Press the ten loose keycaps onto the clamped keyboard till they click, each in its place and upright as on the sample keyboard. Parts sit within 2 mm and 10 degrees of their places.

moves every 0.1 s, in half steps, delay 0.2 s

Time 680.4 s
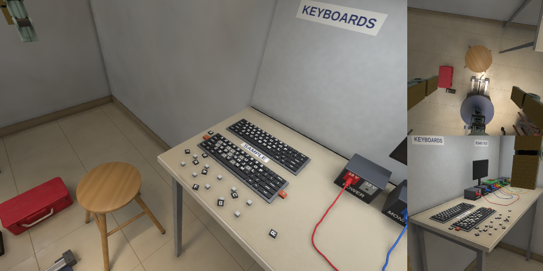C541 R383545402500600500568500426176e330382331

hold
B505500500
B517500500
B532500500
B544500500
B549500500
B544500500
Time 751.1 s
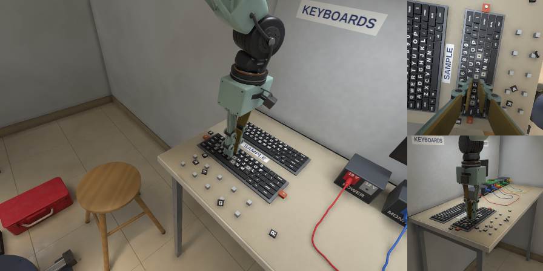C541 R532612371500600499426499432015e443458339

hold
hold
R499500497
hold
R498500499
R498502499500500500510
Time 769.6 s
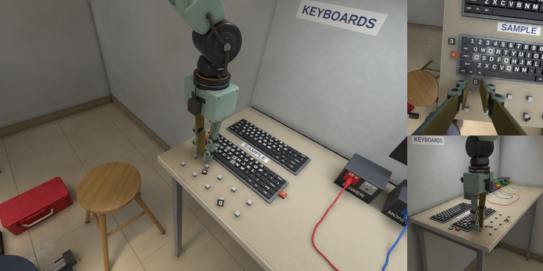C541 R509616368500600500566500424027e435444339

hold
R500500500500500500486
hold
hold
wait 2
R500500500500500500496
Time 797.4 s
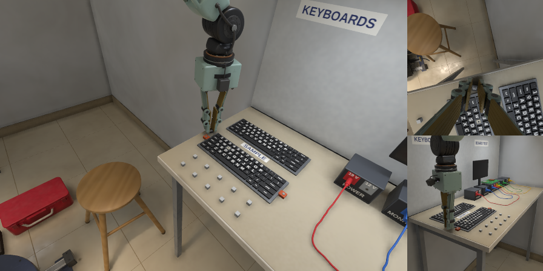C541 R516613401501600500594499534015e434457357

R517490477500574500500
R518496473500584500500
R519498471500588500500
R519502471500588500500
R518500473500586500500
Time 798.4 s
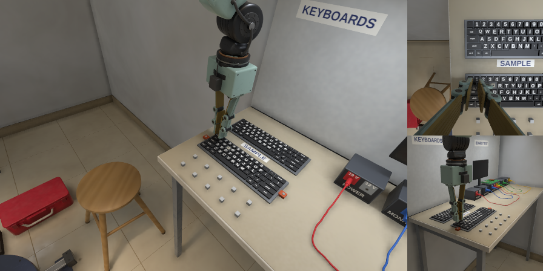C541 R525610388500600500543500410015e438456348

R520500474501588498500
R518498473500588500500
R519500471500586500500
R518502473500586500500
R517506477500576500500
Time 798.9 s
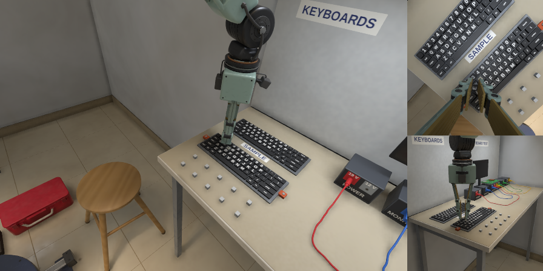C541 R529610382500600500472500404015e440457345

R512510483498556499500
R507512488498536499500
R502514495
R501514498501504498500
R500510500
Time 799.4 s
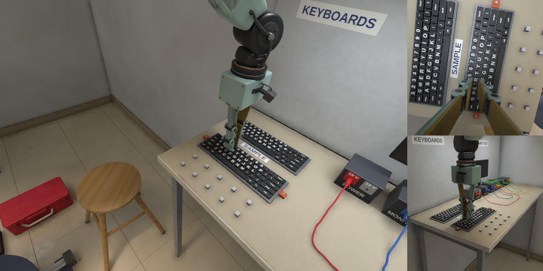C541 R533612377500600500427500432015e442460342

R500504500
R500500500500500500500
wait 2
R500502500500500500510
R500500500500500500505
hold
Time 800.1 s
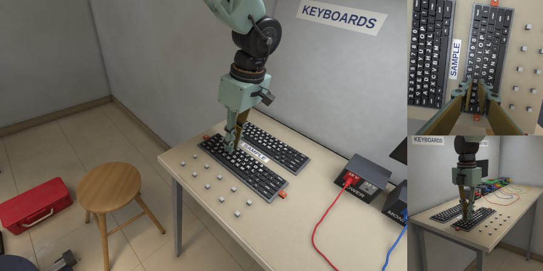C541 R533613377500600500427500432015e443461342

R500502500
hold
hold
R500500500
R500496500
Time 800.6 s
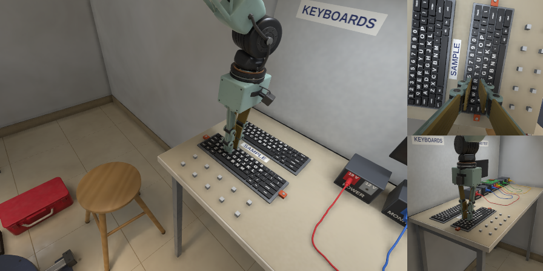C541 R533613377500600500427500432020e443461342

R500494500500500500490
R500496500500500500480
hold
R500500500
hold
hold
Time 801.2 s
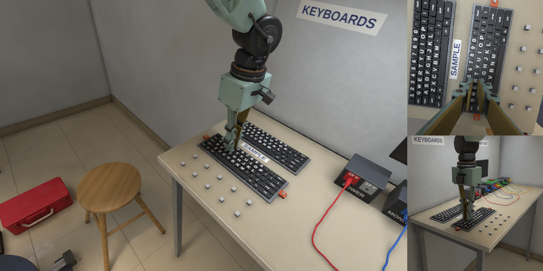C541 R533613377500600500427500432000e443460342

R499500502
R496500505
R495502507
R496508505
R497520501
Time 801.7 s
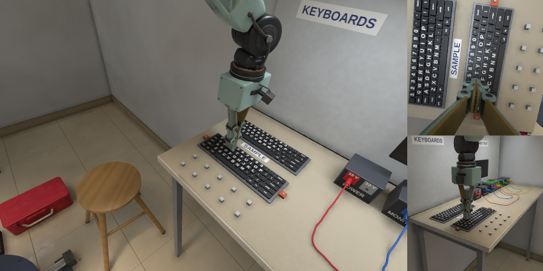C541 R532612377500600500427500432000e442460342

R500534500
R500538500
R500540500
hold
hold
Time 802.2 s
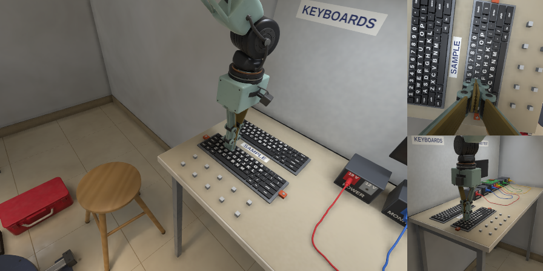C541 R532614378500600501427500432000e443461342

R500512500
R498486499498500499540
R495472496498500499540
R491460492500500500540
R483450484500500500540
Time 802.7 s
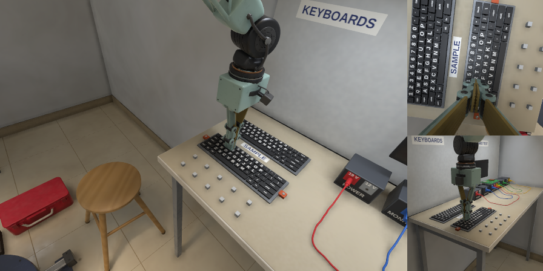C541 R531613378500600500427500432000e442460342

R477434477500500500540
R471422472500500500540
R472428475499502502540
R478446481498502504540
R485462489498500504540
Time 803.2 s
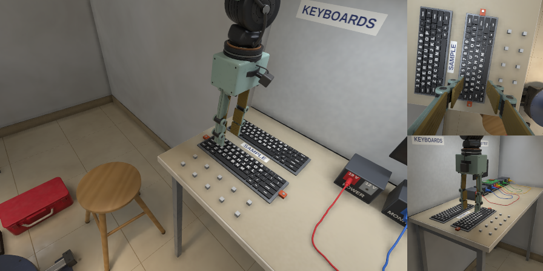C541 R526597372502600501427502432069e436446338

R493486495498500504529
R498494499
hold
hold
hold
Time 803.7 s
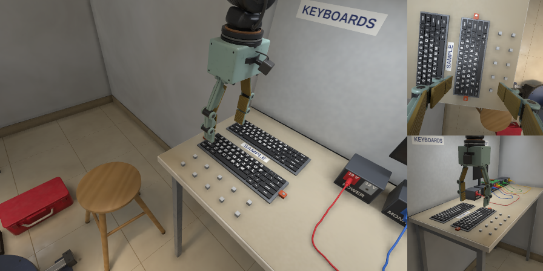C541 R523590370500600500426500432120e432438336

hold
hold
hold
hold
hold
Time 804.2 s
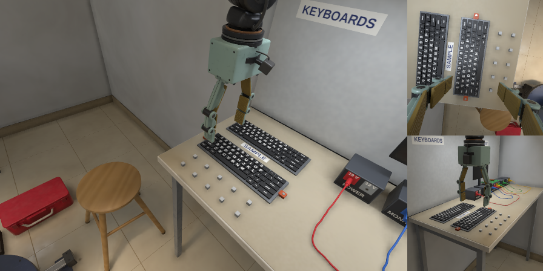C541 R523590370500600500426500432120e433439336

hold
hold
hold
hold
hold
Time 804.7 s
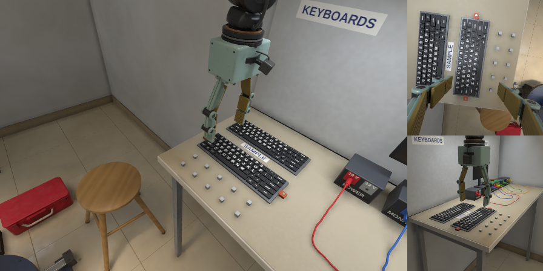C541 R523590370500600500426500432120e433439336

done
